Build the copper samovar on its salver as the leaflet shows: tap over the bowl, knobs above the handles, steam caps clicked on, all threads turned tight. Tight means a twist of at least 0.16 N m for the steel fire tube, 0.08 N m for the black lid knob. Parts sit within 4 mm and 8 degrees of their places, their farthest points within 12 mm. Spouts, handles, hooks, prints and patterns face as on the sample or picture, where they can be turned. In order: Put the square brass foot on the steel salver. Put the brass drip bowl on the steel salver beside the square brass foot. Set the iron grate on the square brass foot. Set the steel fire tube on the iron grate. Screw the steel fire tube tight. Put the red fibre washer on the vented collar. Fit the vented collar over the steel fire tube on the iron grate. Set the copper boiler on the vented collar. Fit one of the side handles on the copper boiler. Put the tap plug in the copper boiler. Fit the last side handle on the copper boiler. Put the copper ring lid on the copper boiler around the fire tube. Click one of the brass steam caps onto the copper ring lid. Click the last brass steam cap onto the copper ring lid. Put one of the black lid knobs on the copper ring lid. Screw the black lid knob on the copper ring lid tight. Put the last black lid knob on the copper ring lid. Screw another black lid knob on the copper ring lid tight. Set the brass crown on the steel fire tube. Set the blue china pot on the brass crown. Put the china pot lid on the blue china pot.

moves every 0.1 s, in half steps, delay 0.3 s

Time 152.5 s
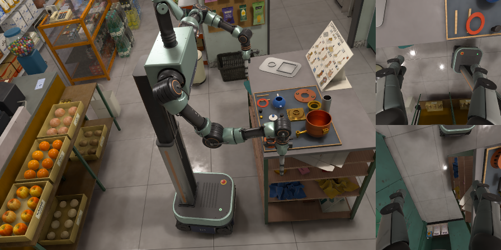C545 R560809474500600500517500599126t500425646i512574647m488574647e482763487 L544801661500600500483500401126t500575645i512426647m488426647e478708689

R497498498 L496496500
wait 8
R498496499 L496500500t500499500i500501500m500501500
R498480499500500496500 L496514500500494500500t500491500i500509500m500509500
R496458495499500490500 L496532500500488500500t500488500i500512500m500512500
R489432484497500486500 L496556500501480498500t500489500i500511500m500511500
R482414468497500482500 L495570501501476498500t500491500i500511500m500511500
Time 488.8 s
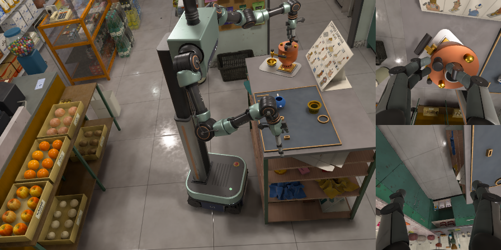C545 R563781479528596492529500596126t500425646i512574647m488574647e475761495 L627795719500600500503500400029t500524645i512478646m488478646e551734696

L498500499500396500500
L498498499500436500500
hold
L496496500501496498500
hold
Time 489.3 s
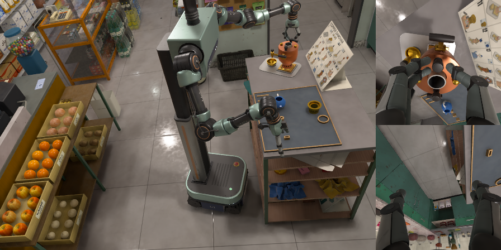C545 R563781479528596492529500596126t500425646i512574647m488574647e475761495 L627796719499600500588500453029t500524645i512478646m488478646e551733696

hold
Lt500497500i500504500m500504500
L497498498500502500500t500496500
L497498498500506500500i500504500m500504500
L497498498500512500500t500496500i500504500m500505500
L497496498500524500500t500496500i500504500
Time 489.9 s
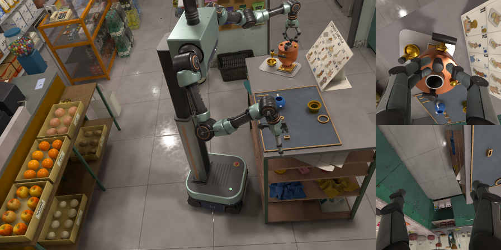C545 R563781479528596492529500596126t500425646i512574647m488574647e475761495 L627796719500600500590500457028t500523645i512478646m488479646e551733696

L497496498500540500500i500504500m500505500
L497496498500568500500t500501500i500504500m500500501
L496498500500594500500i500505500m500499500
L496498500500606500500t500496499i500502499m500504499
L497498498500608500500t500487495i500507497m500510496
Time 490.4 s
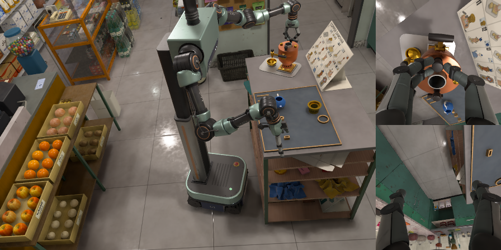C545 R563781479528596492529500596126t500425646i512574647m488574647e475761495 L627796719500600500581500441017t500518645i512484646m488484647e551733696

L497498498500610500500t500479491i500512494m500516493
L494496499500610500500t500479491i500514494m500516493
L494496499500610500500t500486494i500510496m500511495
L495496501500608500500t500486494
L496496500500610500500t500484493i500511496m500514495
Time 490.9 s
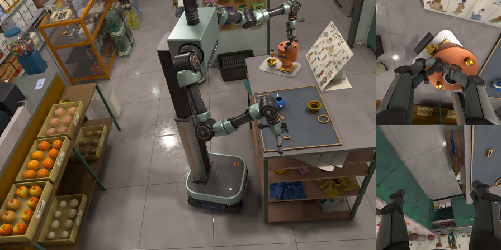C545 R563781479528596492529500596126t500425646i512574647m488574647e475761495 L627796719500600500502500400014t500517645i512486646m488486646e551734696

L496496500500612500500t500487495i500509497m500511496
L496496500500612500500t500486494i500510496m500512495
L497496501498608499500t500484493i500512495m500514494
L497496501500610500500t500487495i500509497m500511496
L497496501500610500500t500485494i500511496m500513496
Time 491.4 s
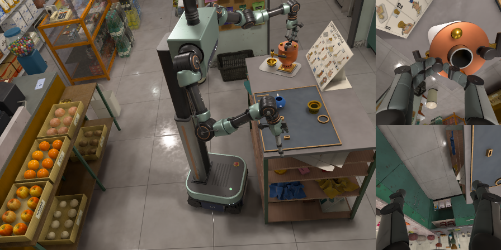C545 R563781479528596492529500596126t500425646i512574647m488574647e475761495 L627796719500600501417500444013t500516645i512486646m488486646e550734696

L497496501500608500500t500483492i500512495m500514494
L497496501500610500500t500485494i500511496m500513495
L497496501500610500500t500486494i500509496m500512495
L497496501500612500500i500510496
L497496501500610500500t500484493i500511496m500513495
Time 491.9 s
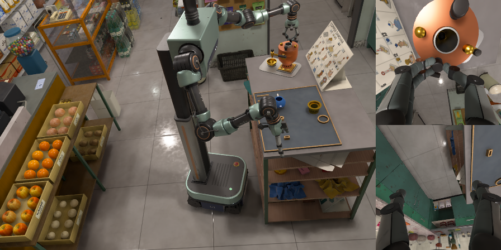C545 R563781479528596492529500596126t500425646i512574647m488574647e475761495 L627796719500600500408500538013t500516645i512486646m488486646e550734697

L497496501500612500500t500486494i500510496m500512495
L497496501500608500500t500484493i500512495m500513494
L498496499500610500500t500486494i500510496m500512495
L498496499500610500500t500484493i500512495m500514495
L498496499501608498500t500482492i500513495m500515494
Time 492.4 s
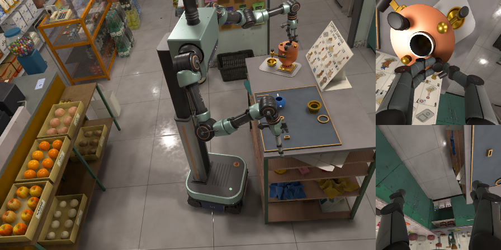C545 R563781479528596492529500596126t500425646i512574647m488574647e475761495 L627796719500600500482500598013t500516645i512486646m488486646e550734696

L497496498501612498500t500487495i500509497m500511496
L497496498500604500500t500485494i500511496m500513495
L496498500500568500500t500486494i500510496m500512495
L497498498500526500500t500487495m500511496
hold
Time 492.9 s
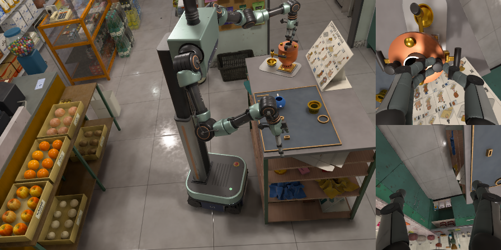C545 R563781479528596492529500596126t500425646i512574647m488574647e475761495 L627796719500600500572500569013t500516645i512486646m488486646e551734696

Li500509497
hold
Lt500490496i500507497m500509497
L496496500500498500500t500497499i500502499m500503499
L496496500500496500500t500501500i500499500m500499500
L496496500500494500500t500502500i500498500m500498500
L497496498500490500500t500503500i500497500m500497500
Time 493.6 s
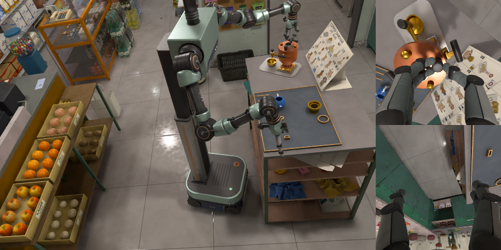C545 R563781479528596492529500596126t500425646i512574647m488574647e475761495 L627796719500600500590500544014t500517645i512486646m488486646e551733696

L497496498501478498500t500504500i500496500m500496500
L496496500501460498500t500505500i500494500m500495500
L497496501500432500500t500502500
L496494500500406500500t500501500m500497500
L497494498500396500500
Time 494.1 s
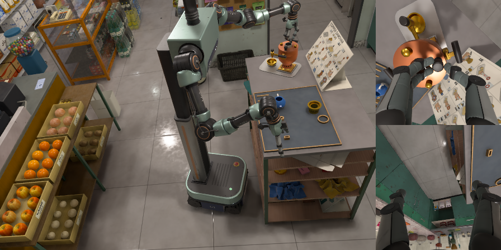C545 R563781479528596492529500596126t500425646i512574647m488574647e475761495 L627796719500600500585500553021t500520645i512483646m488482647e551733696

L496496500500390500500
L496496500500390500500
L496496500500390500500
L496496500500390500500
L497498498500390500500
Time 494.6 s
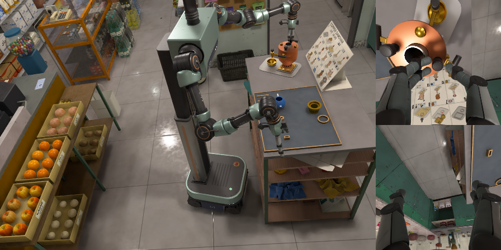C545 R563781479528596492529500596126t500425646i512574647m488574647e475761495 L627795719500600500520500598028t500523645i512478646m488478647e551733696

L497498498500388500500
L495498497500390500500
L495496497500390500500
L497496498500390500500
L497496498500392500500
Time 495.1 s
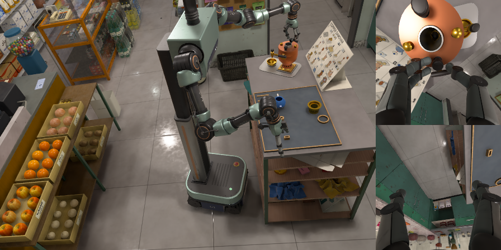C545 R563781479528596492529500596126t500425646i512574647m488574647e475761495 L627795719500600500429500570028t500523645i512478646m488478647e551733696

L497498498500390500500
L497498498500388500500
L497498498501390498500
L497496498501392498500
L497496501500390500500
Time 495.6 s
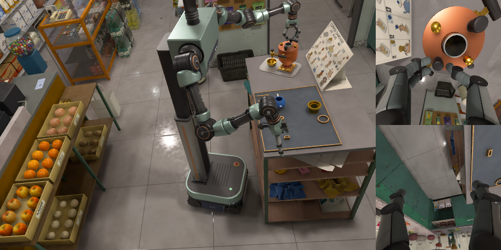C545 R563781479528596492529500596126t500425646i512574647m488574647e475761495 L627795719499600500402499479028t500523645i512478646m488478647e551733696

L498496499500388500500
L499498497500390500500
L497498498500390500500
L497498501500390500500
L497498501500390500500
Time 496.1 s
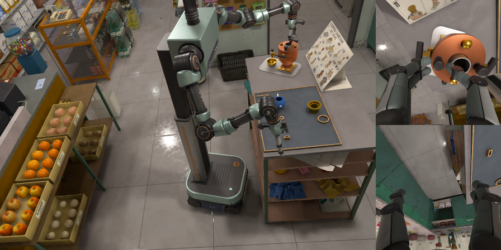C545 R563781479528596492529500596126t500425646i512574647m488574647e475761495 L627795719500600500465500406028t500523645i512478646m488478647e551733696

L498500499501390498500
L498500499501388498500
L496500500500398500500
L496498500500434500500
L497498498500474500500
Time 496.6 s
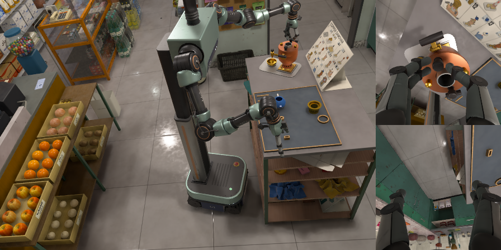C545 R563781479528596492529500596126t500425646i512574647m488574647e475761495 L627795719500600500560500420028t500523645i512478646m488478647e551733696

hold
hold
Lt500496500i500503500m500505500
L497496501500504500500i500504500
L497496501500508500500t500496500i500504500m500505500
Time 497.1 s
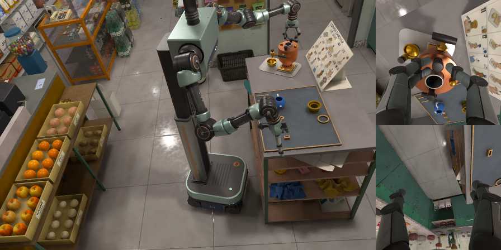C545 R563781479528596492529500596126t500425646i512574647m488574647e475761495 L627796719500600500591500458028t500523645i512478646m488478647e551734696

L497496498500512500500t500496500i500504500m500505500
L497498498501522498500t500496500i500504500m500505500
L496498500501538498500t500498500i500504500m500505500
L496498500500566500500t500501500i500504500m500500499
L496498500500594500500i500505500m500500499
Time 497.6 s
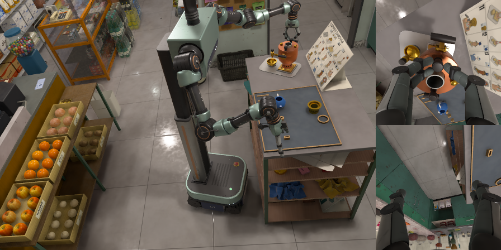C545 R563781479528596492529500596126t500425646i512574647m488574647e475761495 L627796719500600500588500452018t500518645i512483646m488484647e551733696

L496498500500606500500t500498499i500500499m500502499
L496498500500608500500t500489497i500505498m500509498
L496498500500610500500t500481492i500510495m500514495
L496496500500612500500t500480491i500513495m500515494
L495496501500610500500t500480490i500513494m500516493
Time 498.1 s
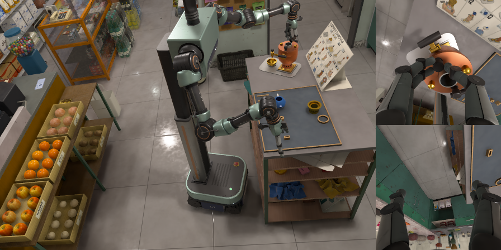C545 R563781479528596492529500596126t500425646i512574647m488574647e475761495 L627796719500600500533500406017t500519646i512486646m488485646e550734696

L496496502500610500500t500480491i500513495m500517493
L496496502500610500500
L496496502500608500500t500479490
L496496502500612500500
L498496503500612500500
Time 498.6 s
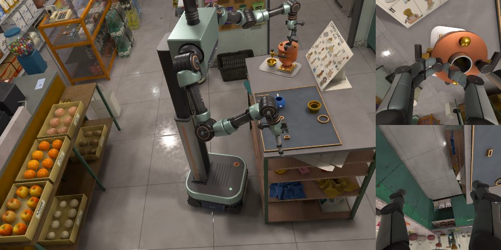C545 R563781479528596492529500596126t500425646i512574647m488574647e475761495 L627796719500600500438500421013t500517645i512487645m488486646e551734696

L498496503500610500500
L498496503500612500500
L499496502500612500500
L501496503500610500500
L501496503500610500500
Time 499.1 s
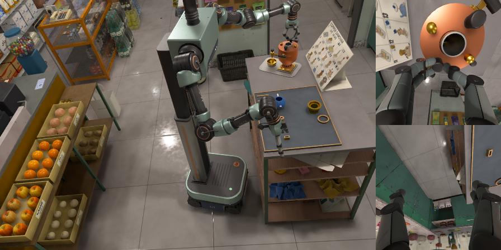C545 R563781479528596492529500596126t500425646i512574647m488574647e475761495 L627796719499600500400499509013t500517645i512487646m488486646e551733696

L499496502501610498500
L499496502499608497500
L499496502500610500500
L499496502500610500500
L499496502500610500500
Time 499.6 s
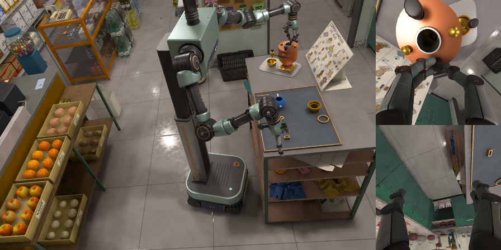C545 R563781479528596492529500596126t500425646i512574647m488574647e475761495 L627796719500600500445499584013t500516645i512487646m488486646e551733696

L500496500500610500500
L498496499501608498500t500480491m500518492
L498496499501610498500
L496496500501604498500
L497496498500568500500
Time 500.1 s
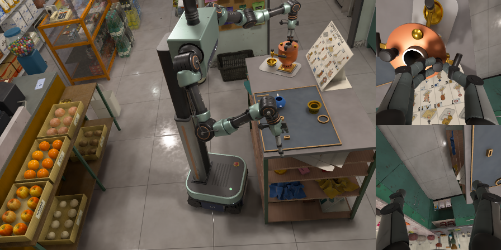C545 R563781479528596492529500596126t500425646i512574647m488574647e475761495 L627796719500600500549500587013t500516645i512487646m488486646e551733696

hold
L497496498500504500500
hold
Lt500485493i500510496m500514494
Lt500495498i500503499m500505498
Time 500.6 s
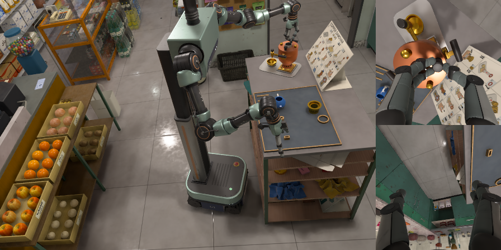C545 R563781479528596492529500596126t500425646i512574647m488574647e475761495 L628796719500600500590500544013t500516645i512487646m488486646e551733696

L496496500501498498500t500501500i500499500m500499500
L497496501501494498500t500502500i500498500m500498500
L497496501500488500500t500503500i500497500m500497500
L497496498500476500500t500504500i500496500m500496500
L497496498500462500500t500504500i500493500m500494500
L496496500500432500500
L496496500500406500500m500497500
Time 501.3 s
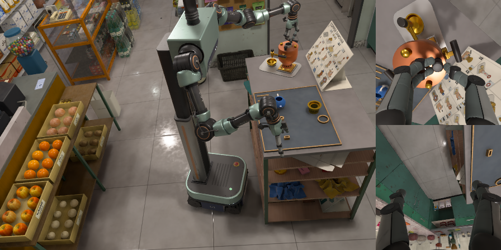C545 R563781479528596492529500596126t500425646i512574647m488574647e475761495 L628796719500600500588500548018t500519645i512485646m488483647e551733696

L496494500500394500500
L497494498500390500500
L497496498500390500500
L495498497500390500500
L496498500500388500500
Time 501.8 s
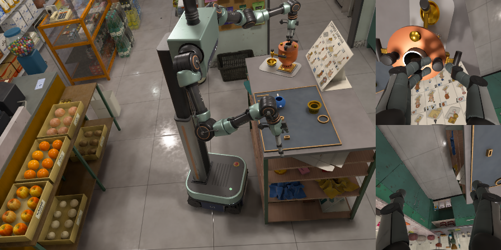C545 R563781479528596492529500596126t500425646i512574647m488574647e475761495 L627795719500600500540500592028t500523645i512478646m488478647e551733696

L496496500500390500500
L497496498500392500500
L497498498500392500500
L497498498500390500500
L497496498500392500500
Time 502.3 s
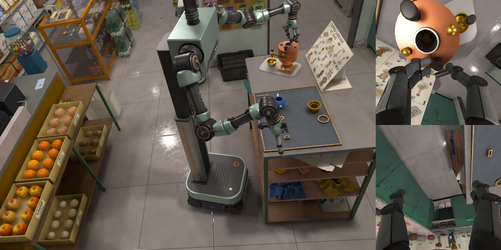C545 R563781479528596492529500596126t500425646i512574647m488574647e475761495 L627795719500600500444500583028t500523645i512478646m488478647e551733696

L497496498500392500500
L497496498500392500500
L497498498500388500500
L497498498500390500500
L497498498501388498500
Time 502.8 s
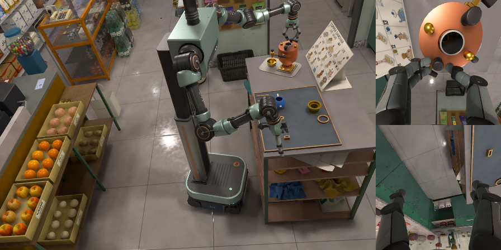C545 R563781479528596492529500596126t500425646i512574647m488574647e475761495 L627795719499600500400499499028t500523645i512478646m488478647e551733696

L498496499501390498500
L497496501500390500500
L496498500500390500500
L497498498500390500500
L498498499500390500500
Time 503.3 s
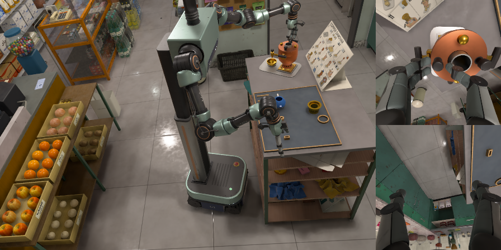C545 R563781479528596492529500596126t500425646i512574647m488574647e475761495 L627795719500600500447500415028t500523645i512478646m488478647e551734696

L498498499500388500500
L498500499500388500500
L498500499500390500500
L497500501501400498500
L496500500501434498500
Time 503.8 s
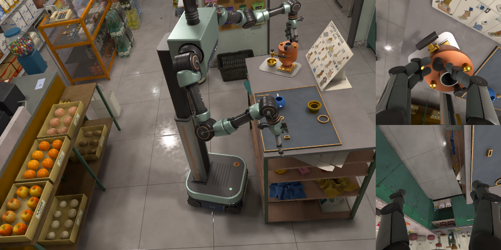C545 R563781479528596492529500596126t500425646i512574647m488574647e475761495 L628795719500600500542500409028t500523645i512478646m488478647e551733696

L496498500500474500500
hold
hold
Lt500496501i500503501m500505500
L497498498500502500500t500496501i500504501
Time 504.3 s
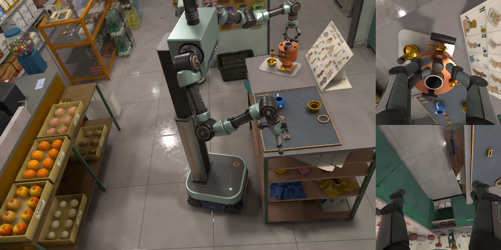C545 R563781479528596492529500596126t500425646i512574647m488574647e475761495 L628796719500600500590500457028t500523645i512478646m488478647e551734696

L497496498500506500500t500495500i500504500m500505500
L496496500500512500500t500494500i500506500m500506500
L497496501501524498500t500494500i500506500m500506500
L496498500501540498500t500499500m500506500
L496498500500568500500t500497499i500501499m500502499
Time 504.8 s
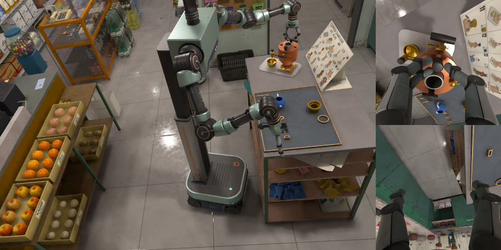C545 R563781479528596492529500596126t500425646i512574647m488574647e475761495 L628796719500600500590500456022t500520646i512480647m488482647e551733696

L497498498500594500500t500489496i500506498m500508497
L498498499500608500500t500480491i500511495m500512494
L497498498500610500500t500476488i500516493m500517492
L496498500500612500500m500517492
L497496501500610500500t500478489m500517493
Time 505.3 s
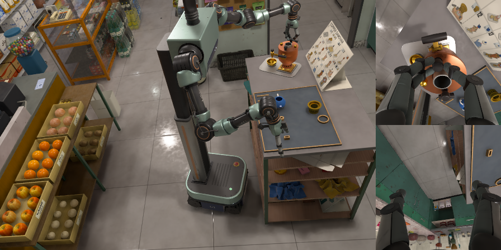C545 R563781479528596492529500596126t500425646i512574647m488574647e475761495 L628796719500600500557500418016t500517646i512485647m488485647e551734696

L497496501500612500500t500481491i500514495m500515494
L497496501500612500500t500479490i500515494m500516493
L497496501500612500500t500478489m500517493
L497496501498612499500
L497496501498610499500
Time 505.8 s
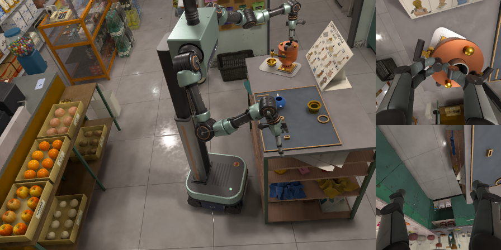C545 R563781479528596492529500596126t500425646i512574647m488574647e475761495 L627796718499600500462499407013t500515646i512486646m488486646e551733695

L496496502500610500500
L497496501501612498500t500480491i500514495m500515494
L497496501500612500500t500478490i500516494m500517493
L497496501500612500500
L496496500500610500500
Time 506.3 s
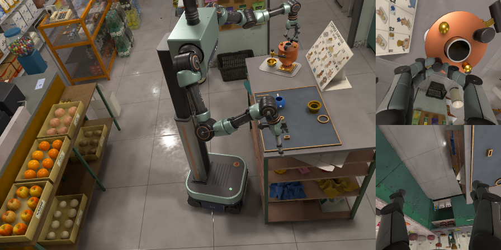C545 R563781479528596492529500596126t500425646i512574647m488574647e475761495 L627796719499600500402499483013t500515645i512486646m488486646e551733696

L496496500500610500500
L496496500500606500500t500481491i500514495m500515494
L497496498500580500500t500479490i500515494m500516493
L497496498500552500500t500484493i500511496m500513495
L497496498500536500500
